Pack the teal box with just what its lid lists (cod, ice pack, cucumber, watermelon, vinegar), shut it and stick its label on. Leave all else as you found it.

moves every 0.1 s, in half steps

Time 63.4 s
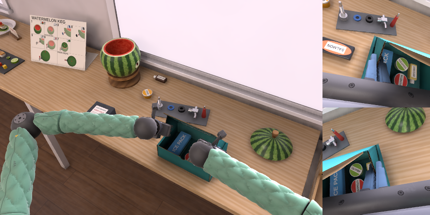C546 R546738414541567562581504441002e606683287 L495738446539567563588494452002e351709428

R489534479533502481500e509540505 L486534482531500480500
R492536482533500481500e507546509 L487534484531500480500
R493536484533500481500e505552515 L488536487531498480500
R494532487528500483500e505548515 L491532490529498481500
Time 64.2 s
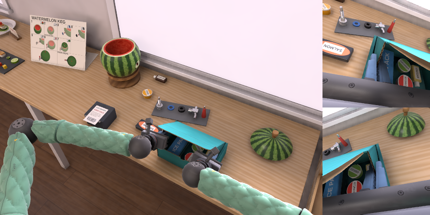C546 R544743411547552571581506442002e608688287 L494744443545552573587493451002e345716427

R510470508477500515500e496482500 L505468510477498515500e524464505
R507478505486500509516e494480504 L505476510486498509516e519480501
R504486501493502506500 L500484504492498503500
hold
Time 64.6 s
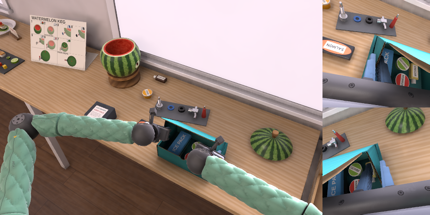C546 R545739413542565563581505441018e607684287 L495739445540565565588494452017e348710428

L498494499
R498496499
hold
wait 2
R491482486498498499500 L492482486501504503500
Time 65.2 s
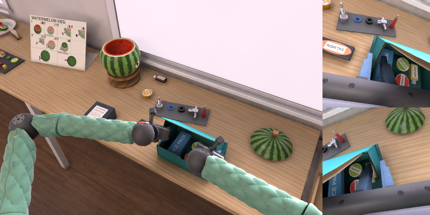C546 R545739413542565564581505441018e607684287 L495739445540565565588494452018e348710428

R485466473496496500500 L484466475505506504506
R489458462491492507500 L475446458506510507500
R501460458486488514497 L473432447506514511509e483460494
R522474466483486521500 L480428445509520514500
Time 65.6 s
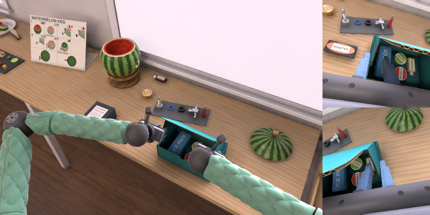C546 R544731406535571561584506445017e609681279 L490729438541564565584500446029e344704426

R537492476480486529497e522518444 L492438448511526517504
R544502485481486531500e520522448 L500450455512528520500
R544504487481486531500 L504454461513528522504
R542504490481486531500 L505458459512528520500
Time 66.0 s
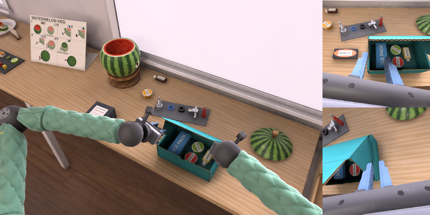C546 R552731402512584553587517453014e613685266 L489718428545565562570517431037e344695425

R542504497483488532495 L507458460512528520500
R539506509483490532500 L512462464511526521500
R538512523483490532500 L517466468511526521504
R536518552486492531500 L524474471511526521500e534466500
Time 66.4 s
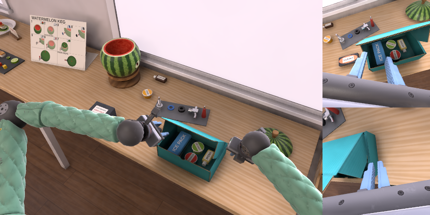C546 R562733404486590542584533457008e615692264 L492710420547567558551533421041e347687424

R531526576487494529500 L528478477510526523500
R528530590487496529500e481536595 L534480479512526524500
R522534592490498526492e475534600 L535484481512524524500
R514536593491498524500 L538484478512524524500
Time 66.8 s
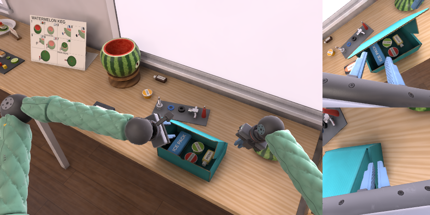C546 R569740423465588532577546456008e612698280 L500706416545570555528548417041e356679424

R502544584492498521500 L539484481510524525503
R479558565495500513500 L541486483510524525500
R462568550498500506500e472540568 L541486482510524523500
R460558532 L539486481512524524500e557476496
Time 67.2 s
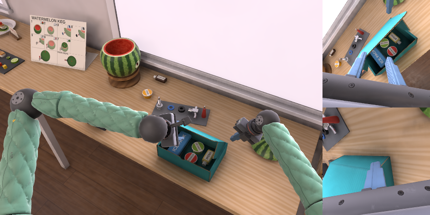C546 R566753438455585527572553455000e606706296 L510704412541574553503557418044e368673423

R468536518 L539486483512524524500e558476494
R480518507 L541484482510526525500e562478494
L541486483510524525500e562484494
L540486485510524523500e559484493
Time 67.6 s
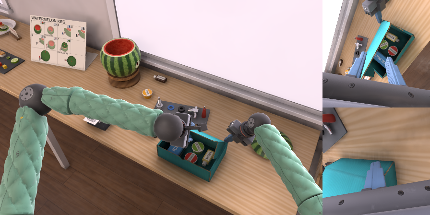C546 R562759441455585528572553455000e605708299 L518702409537577552480561424044e380666421

L535488486509522521500e552486492
L526490488509518516500
L518492492506512511500
L507494494504506506500
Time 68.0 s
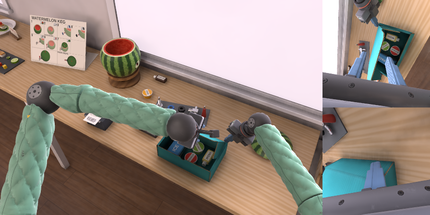C546 R562759441455585528572553455000e605708300 L526700406533579552459562433044e388662419

hold
L496498499500500500500
hold
R496498499 L497500501500500500495
R490510503 L499510504501500498500
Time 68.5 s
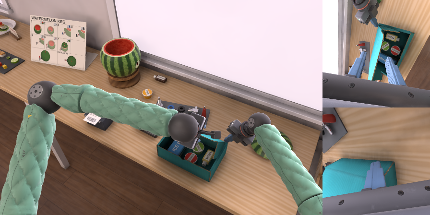C546 R562759441455585528572553455000e605708299 L526700406533579552457562434044e389661419

R481522504502502501500 L502526507503500497485
R477524500 L507540516504498495500
R478516491 L513546522503498497494
R486506491 L513540522503500499500
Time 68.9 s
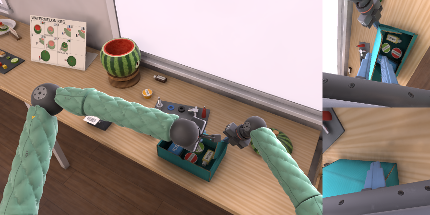C546 R558764441455585529571553454000e605710300 L528708409534577554459564435023e390666421

L510528519
L503510510e509514504
hold
L496496499
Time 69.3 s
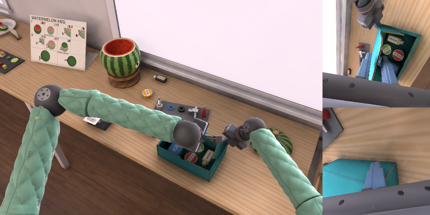C546 R558764440455585529571553454000e605711299 L530712412534577554459564435023e391668421

L496498499500500500478
hold
hold
L498496499
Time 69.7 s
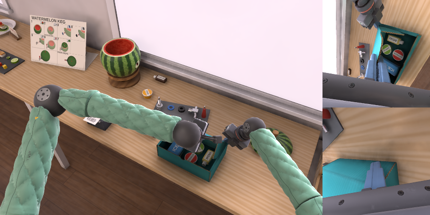C546 R558764440455585529571553454000e605711299 L530712412534577554459564435002e391668421

R496496499
hold
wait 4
R496498500
hold
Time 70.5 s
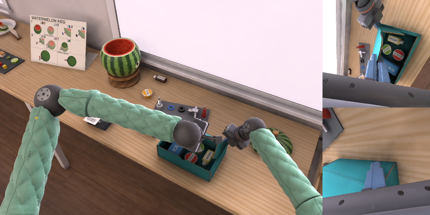C546 R557764440455585529571553454000e605711299 L530712412534577554459564435002e391668421

hold
hold
L496498499507500494500
L496500499512500490500
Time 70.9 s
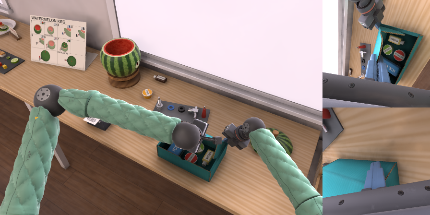C546 R557764440455585529571553454000e605711299 L530712412536574557460568438002e391668421

L495502496521500484500
L495504496527500480500
L495504496531500480500
L496504499534500479500e507514505
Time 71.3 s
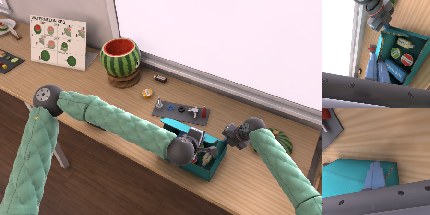C546 R557764440455585529571553454000e605711300 L529714411544556570470583452002e390668422

L498504499535500477500
L498506499535500477500
L499508502535500477500
L501508503535500477500e519526507
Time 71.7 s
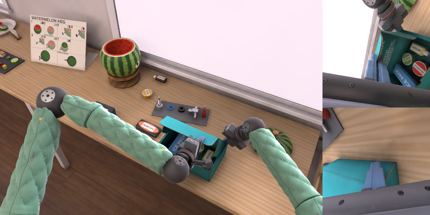C546 R557764440455585529571553455000e605711300 L529716412551530581484596475002e391671422

L500508504535500477500e523528507
L500508504534500479500e525530507
L500510504534500479500e529532507
L502510507534500479500e532536506
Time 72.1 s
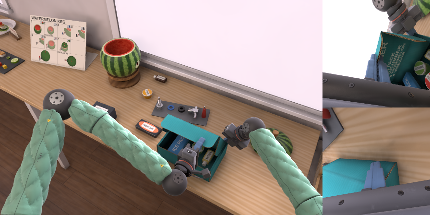C546 R557764440455585529571553455000e605711300 L530718412554500584500600500002e396675423

L503510508534500479500e535534505
L503510510532498478500e537534504
L505508510531498480500e538532502
L504508512529498481500e536530501
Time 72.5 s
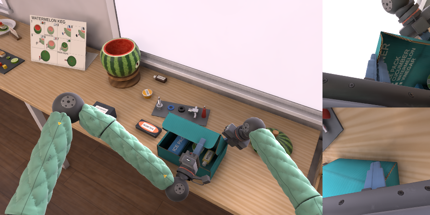C546 R557764440455585529571553454000e605711300 L532721414552471581516596524002e403680424

L503506510523498485500
L500504506515498489510
L499500504508498495509
hold
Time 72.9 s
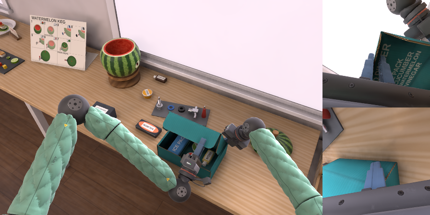C546 R557764440455585529571553454000e605711300 L532722415549459577522591535013e407683423

hold
L497500501497500501515
L499506502492500503500
L499514502486500508523
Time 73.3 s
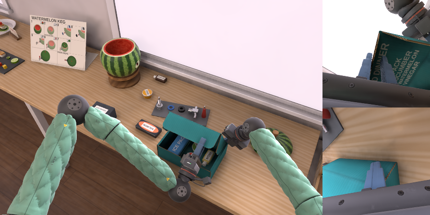C546 R557764440455585529571553454000e605711300 L532723416550463579520593531031e406683424

L499522502478500513500e492514505
L499528502471500519507e487514506
L496528499469500520500e483510506
L495528496467500519500e480510507
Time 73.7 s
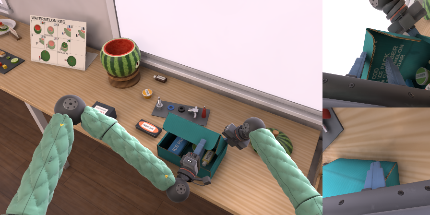C546 R557764440455585529571553454000e605711300 L532729416553486584508599512043e403684425

L493526495464500521500e481504504
L494526493465500523505
L491524490465500523500
L490522488466500521503
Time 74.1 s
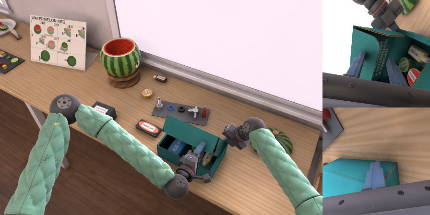C546 R557764440455585529571553454000e605711300 L531734414553516584492599487052e399683425

L489522485464500521500
L487522482464500521503e489502502
L486526482466500521500e489498502
L484530479465500523500
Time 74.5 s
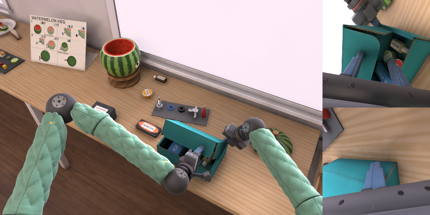C546 R557764440455585529571553454000e605711300 L529739410549540577479592466055e396682425

L483538476466500521500
L481544476467500519500
L484552479472500517500
L486554482480500512500e506530507
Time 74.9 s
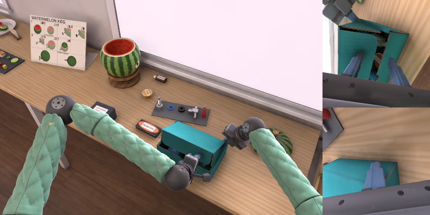C546 R557764440455585529571553454000e605711300 L525750405541564565466577445055e394685426

L486552480489500506500e509528505
L483546476
L478524468
L476496463
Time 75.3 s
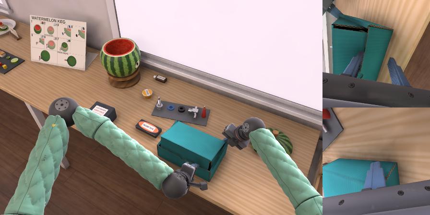C546 R557764440455585529571553454000e605711300 L522757400540567563465574443055e395689427

L474476462
L477470465
L484478479
L494492493
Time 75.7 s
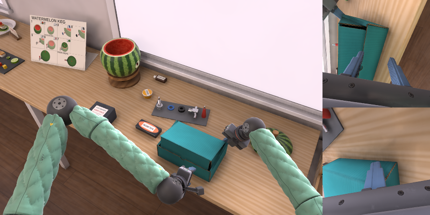C546 R557764440455585529571553455000e605711299 L518753393540567563465574443055e395686427

hold
hold
R504476501 L479496509500500500481e480502503
R508452501498500499500 L456494520e451502505
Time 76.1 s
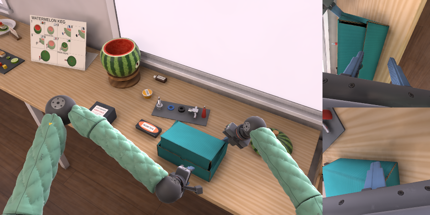C546 R558761441455585529571553454000e605710300 L516753395540567563465574443055e393686427

R503430497496500494500 L431492534e421506506
R491418490492500486500 L413494544503498499500e396512507
R469424480487500478500 L402492550e379510503
R448444469481500471500 L399494551e373516496
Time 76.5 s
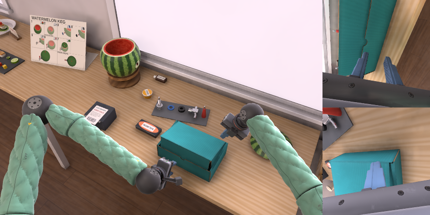C546 R555747438465591522577541451000e603699301 L497752404540566564465575444036e371686427

R432456459479500466500 L400494554502498501500e373518490
R425460454479500466500 L400494554e372520483
R417472449481500471500 L401494552501498498500e371520474
R413486447482500474500 L401494552501496498500e373526468
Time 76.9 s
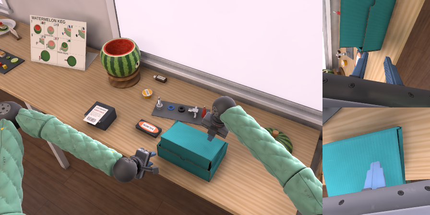C546 R541740429485598510583518447000e597683306 L478751415539566564466575444036e342689423

R414500445483500476500 L401492552e369524461
R426512452487500482500 L403494551502498501500e375528456
R455532468492498488500 L403494551503498499500e381530448
R480546484 L403494551e384532440
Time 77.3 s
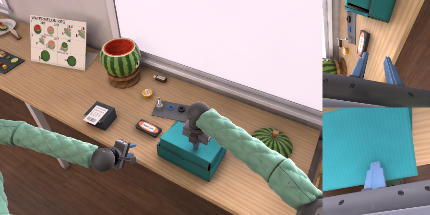C546 R525743420500600501584500446000e591676311 L457750426539565566468576444036e314694413

R497552492 L401492552502498501500e386536435
R501544496 L404492549502498501500e399536433
R501536496 L403494551503498499500e403536429
R501526498 L403494551503498499500
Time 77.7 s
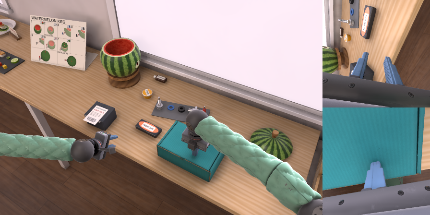C546 R524753419500600500584500447000e591680313 L435750438538564567469577444036e289702397

R501514498 L401492552
L401492552502498501500
L401492552503496499500
L405492551
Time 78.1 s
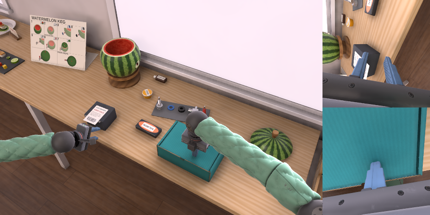C546 R524754419500600500584500446000e592681313 L411749451537562568470578445036e271711379

L405494551
L409494547502498501500
L429492535
L449494526
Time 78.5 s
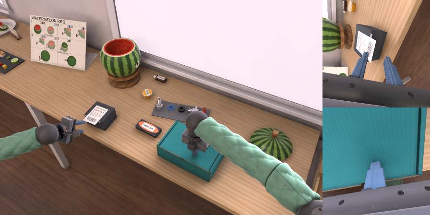C546 R524754419500600500584500446000e592681313 L393748460537562569471578445036e261717365

L476496512
hold
hold
hold
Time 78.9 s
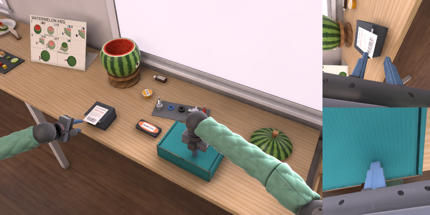C546 R524754419500600500584500446000e592681313 L391748462537562569471578445036e260718363

hold
hold
L504494495
hold
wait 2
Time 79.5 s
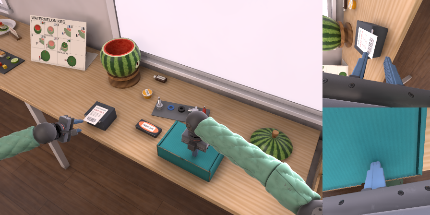C546 R524754419500600500584500446000e592681313 L392748461537562569471578445036e260718364

R501486498 L504504506506500496500
R503468497 L507510516514500491496
R513444494 L508516523524500488500
R529430492e501476487 L511522528529500485490
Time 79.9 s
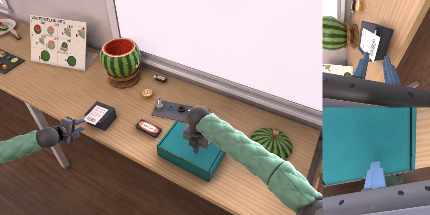C546 R526747419500600500584500446000e592679312 L393751466541550576477587456026e260719363

R556442489e509482478 L519522535527502487500
R578460487500502500500e518498470 L524522543521502489495
R595474487e524508466 L526516544
R595478487e521506467 L521508536503500497480
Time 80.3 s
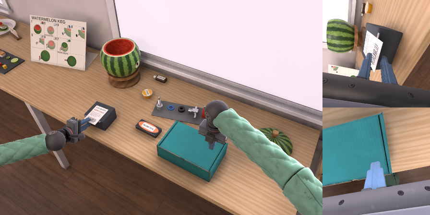C546 R543739417500600500584500446000e596676303 L398756475544538581482593467011e264718369

R587480486 L510498519
R580478486
R561486491
R543492495 L500508506
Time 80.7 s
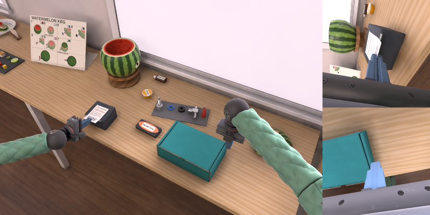C546 R558735415500600500584500446000e601677296 L399755476545536582483593468000e264717370

R522496498
hold
hold
hold
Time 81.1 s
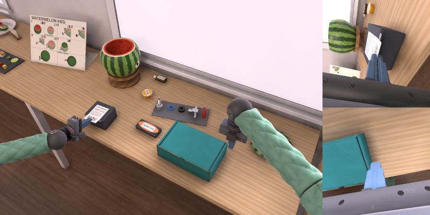C546 R560735415500600500584500446000e601678295 L399755476545536582483593468001e265717371

hold
hold
hold
R503498497
hold
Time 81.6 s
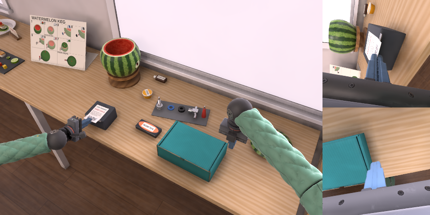C546 R560735415500600500584500446000e601678295 L399755476545536582483593469001e265717371

R503498497
hold
hold
hold
L501486503
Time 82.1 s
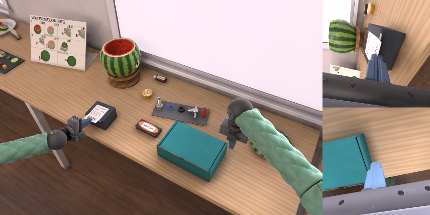C546 R561735415500600500584500446000e601678295 L399755476545536582483593468001e265717371

L501466503
L500454500
L501442498
L500434496
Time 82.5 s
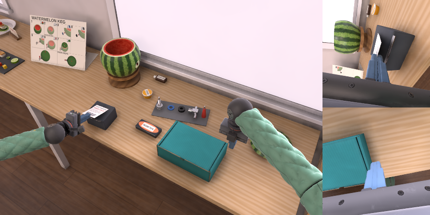C546 R561735415500600500584500446000e602678294 L399747477545537581483593467000e264717370

L500430496
L501428496
L508428495
Re495504513 L535440486e522474532
